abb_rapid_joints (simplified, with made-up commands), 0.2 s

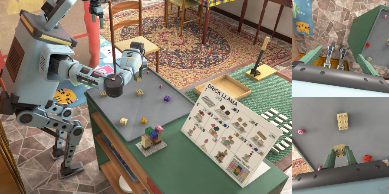R joints 102 61 -60 105 83 -104 135, 502 -360 78, 0 0 -100, -100 9 0, 30. L joints 156 14 -87 89 123 -101 79, 432 17 317, 0 0 -100, 0 -100 0, 110. Torso joints 332. Base. Camera -220 -1573 1036, 43 66 -62, 84 -54 0
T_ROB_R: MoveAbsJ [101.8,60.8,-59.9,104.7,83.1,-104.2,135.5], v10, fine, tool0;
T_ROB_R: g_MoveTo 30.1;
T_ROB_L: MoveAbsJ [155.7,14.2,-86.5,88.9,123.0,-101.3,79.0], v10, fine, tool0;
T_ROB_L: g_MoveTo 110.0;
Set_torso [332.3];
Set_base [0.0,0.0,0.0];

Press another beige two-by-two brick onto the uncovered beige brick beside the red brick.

T_ROB_R: MoveAbsJ [99.8,69.1,-57.3,106.9,85.4,-103.5,139.0], v300, fine, tool0;
T_ROB_R: g_MoveTo 0.3;
Set_base [0.0,0.1,0.0];
